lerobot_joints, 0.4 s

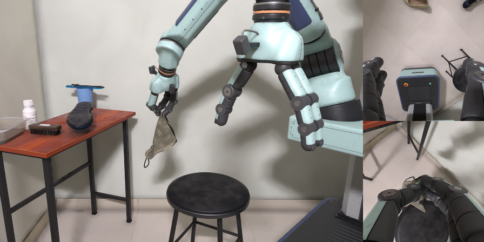R joints -14 48 -78 112 6 29 123, 363 -681 681, -21 -46 -87, -98 12 17, 0, tips 0 -5 177, 15 3 178, -15 13 180. L joints -43 57 -24 62 -23 87 92, 639 -89 803, 0 0 -100, 0 -100 0, 152, tips 0 92 177, 15 -91 178, -15 -91 178. Torso joints 278. Camera 1125 185 956, -69 -68 -26, -70 71 1
{"right_j1.pos": -13.6, "right_j2.pos": 47.7, "right_j3.pos": -78.0, "right_j4.pos": 111.7, "right_j5.pos": 5.8, "right_j6.pos": 28.9, "right_j7.pos": 123.2, "right_grip.pos": 0, "right_thumb_x.pos": 0.0, "right_thumb_y.pos": -5.0, "right_thumb_z.pos": 176.7, "right_index_x.pos": 15.2, "right_index_y.pos": 2.9, "right_index_z.pos": 178.3, "right_middle_x.pos": -15.2, "right_middle_y.pos": 13.0, "right_middle_z.pos": 179.6, "left_j1.pos": -43.5, "left_j2.pos": 56.6, "left_j3.pos": -23.9, "left_j4.pos": 62.2, "left_j5.pos": -23.3, "left_j6.pos": 87.3, "left_j7.pos": 91.7, "left_grip.pos": 100, "left_thumb_x.pos": 0.0, "left_thumb_y.pos": 92.1, "left_thumb_z.pos": 176.6, "left_index_x.pos": 15.2, "left_index_y.pos": -90.6, "left_index_z.pos": 178.0, "left_middle_x.pos": -15.2, "left_middle_y.pos": -90.6, "left_middle_z.pos": 178.0, "t1.pos": 278.2}

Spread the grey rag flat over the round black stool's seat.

{"right_j1.pos": -23.1, "right_j2.pos": 57.1, "right_j3.pos": -77.1, "right_j4.pos": 117.9, "right_j5.pos": 11.0, "right_j6.pos": 32.3, "right_j7.pos": 135.5, "right_grip.pos": 0, "right_thumb_x.pos": 0.0, "right_thumb_y.pos": 8.8, "right_thumb_z.pos": 170.0, "right_index_x.pos": 15.2, "right_index_y.pos": -7.7, "right_index_z.pos": 173.5, "right_middle_x.pos": -15.2, "right_middle_y.pos": -1.9, "right_middle_z.pos": 173.8, "left_j1.pos": -43.5, "left_j2.pos": 56.6, "left_j3.pos": -23.9, "left_j4.pos": 62.5, "left_j5.pos": -23.1, "left_j6.pos": 87.0, "left_j7.pos": 91.8, "left_grip.pos": 100, "left_thumb_x.pos": 0.0, "left_thumb_y.pos": 92.1, "left_thumb_z.pos": 176.5, "left_index_x.pos": 15.2, "left_index_y.pos": -90.6, "left_index_z.pos": 178.0, "left_middle_x.pos": -15.2, "left_middle_y.pos": -90.6, "left_middle_z.pos": 178.0, "t1.pos": 279.5}
